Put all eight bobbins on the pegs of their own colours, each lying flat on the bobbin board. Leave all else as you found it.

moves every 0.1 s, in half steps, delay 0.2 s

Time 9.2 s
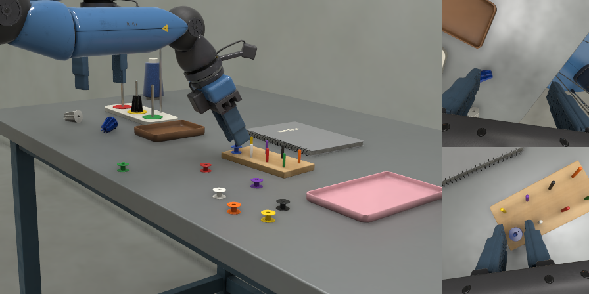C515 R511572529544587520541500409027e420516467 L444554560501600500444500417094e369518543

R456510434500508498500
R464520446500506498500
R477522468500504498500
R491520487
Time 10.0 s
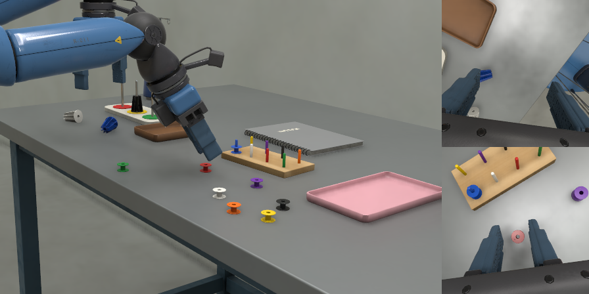C515 R499575512547586518535500406037e406523455 L444554559501600500444501417094e369518543

hold
R500510502
R500520502
R500520500
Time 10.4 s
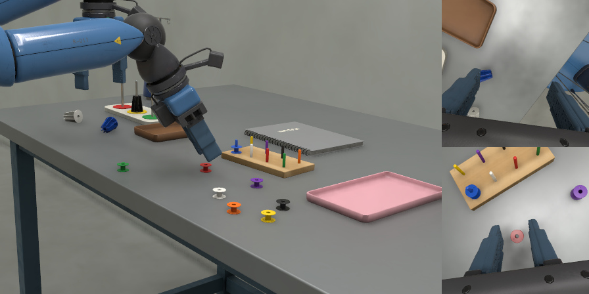C515 R499575512548586518534500406037e406523455 L444554559501600500444501417094e369518542

R500516500500500500463
R500512500
R500508500
hold
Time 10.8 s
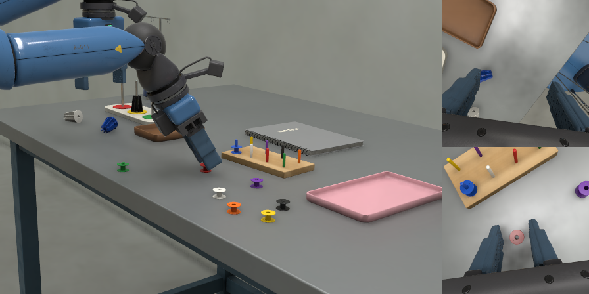C515 R499580512547586518535500406037e407523455 L444554559501600500444501417094e369518542

hold
hold
R500488500
R500474500
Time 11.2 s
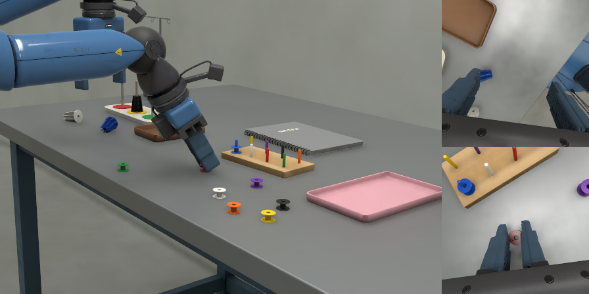C515 R499580512547586518535500406019e407523455 L444554559501600500444501417094e369518542

R510456502500502500500
R524444504
R545450509498504500500
R565466512
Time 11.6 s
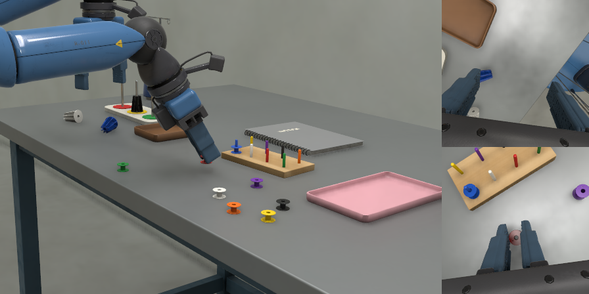C515 R501573512548586517534500406019e409522456 L444554559501600500444501417094e369518542

R575484514500504500500
R577496514
R569504513500504498500
R555508509
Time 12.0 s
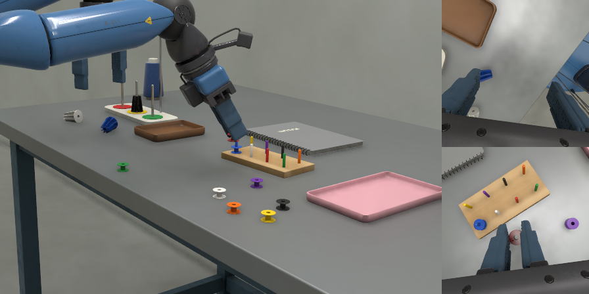C515 R515567515548586516531500405019e422516463 L444554559501600500444501417094e369518542

R534512506500502500500
R516512504500502500500
R506506501
R500502500
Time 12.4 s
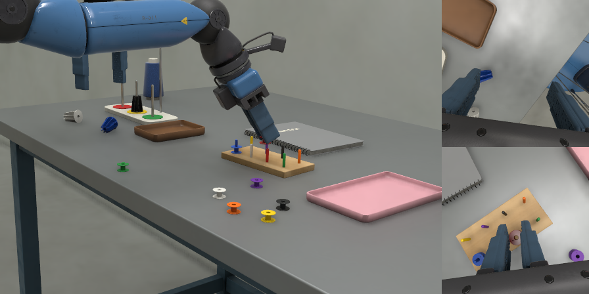C515 R526570517548586515529500404019e430511467 L444554559501600500444501417094e369518542

hold
hold
R500500500
R500504500
R500506500
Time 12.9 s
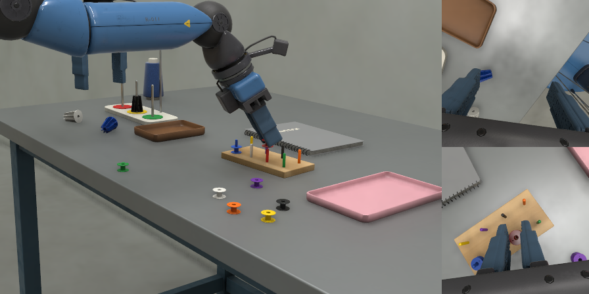C515 R527570517549586514529500404019e430511467 L444554559501600500444501417094e369518543

R498508500
R498510500
R498512500
R500510500
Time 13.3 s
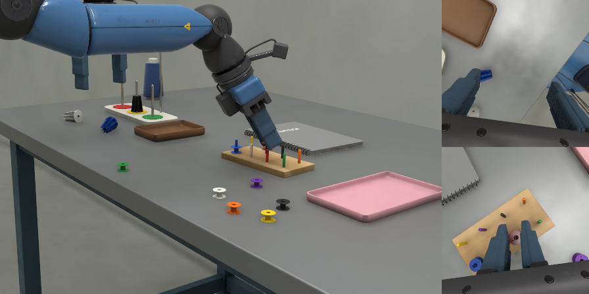C515 R526572517549586514529500404019e430511467 L444554559501600500444501417094e369518542

R500510500
R500510500
R500510500
R500510500
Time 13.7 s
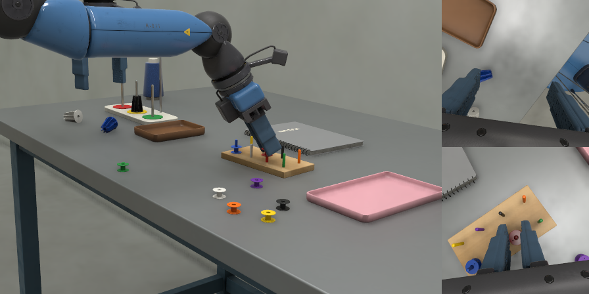C515 R526575517549586514529500404019e430511468 L444554559501600500444501417094e369518542

R498510500
R500508500500500500510
R500506500500500500509
hold
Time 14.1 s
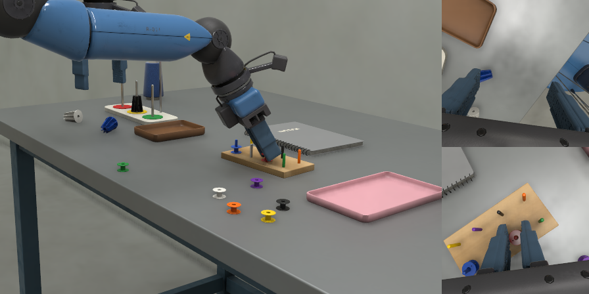C515 R526577517549586514529500404019e431510468 L444554559501600500444501417094e369518542

hold
hold
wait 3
R500486500
R499470496
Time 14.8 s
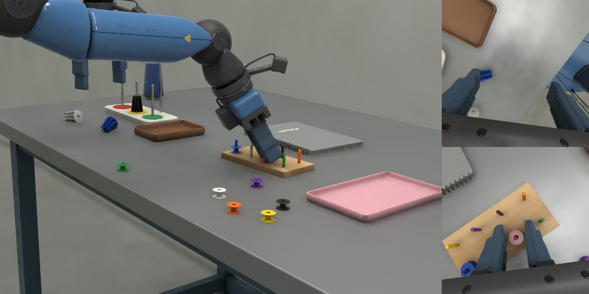C515 R527578517549586514529500404028e431510468 L444554559501600500444501417094e369518542

R492464471500502500500
R486466445500504500509
R482480422500508498500
R478496410500512498500
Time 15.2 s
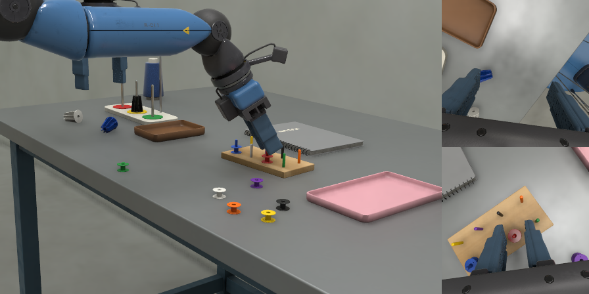C515 R525571513549586514528500404028e427514464 L444554560501600500444500417094e369518543

R481512417500514498500
R485520433500514498500
R491524459500510500500
R496522483500506500500
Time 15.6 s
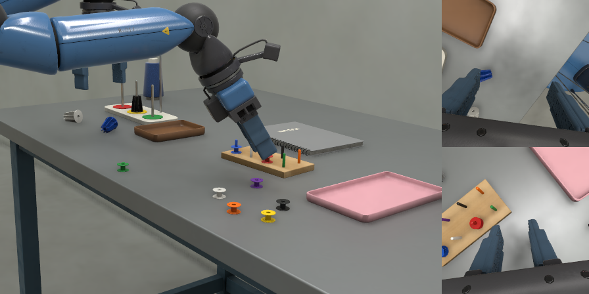C515 R521571495551585510519500402037e418520455 L444554559501600500444501417094e369518542

R499512496
hold
hold
hold
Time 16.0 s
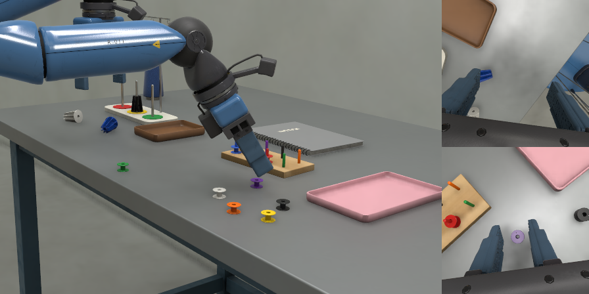C515 R521575491552585508515500401037e417520454 L444554559501600500444501417094e369518543

R500510500
R500518500
R500520500
R500518500500500500463
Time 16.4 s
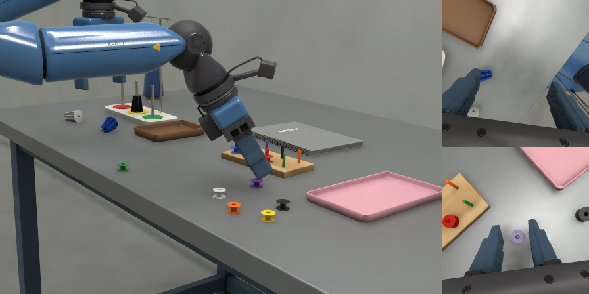C515 R521577491552585508515500401037e417520454 L444554559501600500444501417094e369518542

R500512500
R500506500
hold
R498500500
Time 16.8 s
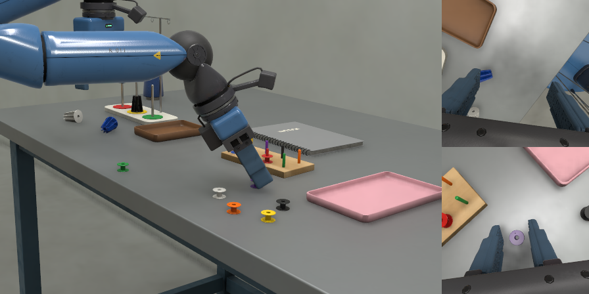C515 R521580491552585508515500401026e418520455 L444554559501600500444501417094e369518542

hold
hold
R500484500
R501468504500496500500
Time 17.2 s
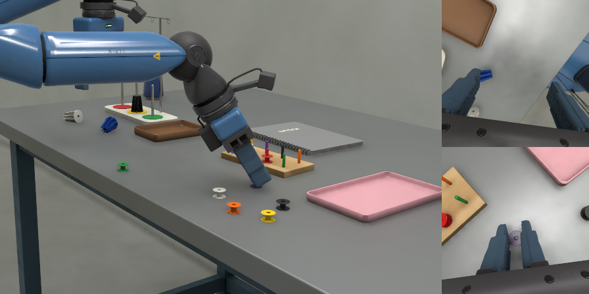C515 R521580491552585508515500401019e418520455 L444554559501600500444501417094e369518542

R505450524500492500500
R509438549500490500500
R512452577500488500500
R516474596500488500500
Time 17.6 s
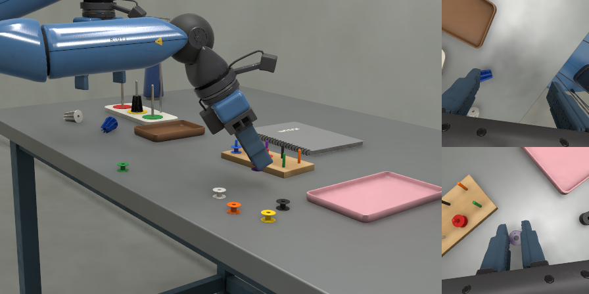C515 R522570497551585511520500402019e419519456 L444554559501600500444501417094e369518542

R518490603500488500500
R517498601500488500500
R515506592500488500500
R512510577500488500500
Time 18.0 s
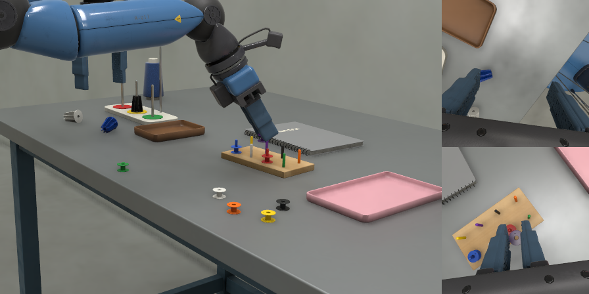C515 R525567519550585515529500404019e428512467 L444554559501600500444501417094e369518542

R506512551502492500500
R502512525502496499500
R500508510
R500502502500498500500
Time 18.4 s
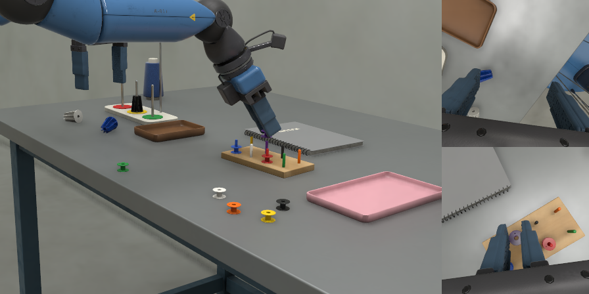C515 R527570531549585518535500406019e434506474 L444554559501600500444501417094e369518542

hold
hold
hold
R502502500
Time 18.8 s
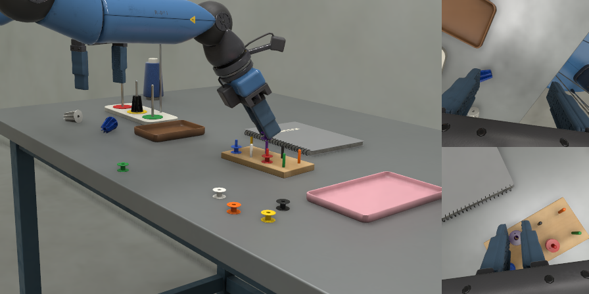C515 R527570531549585519536500407019e434506475 L444554559501600500444501417094e369518542

R502504500
R500506498
R499510498
R498512500
R500510500
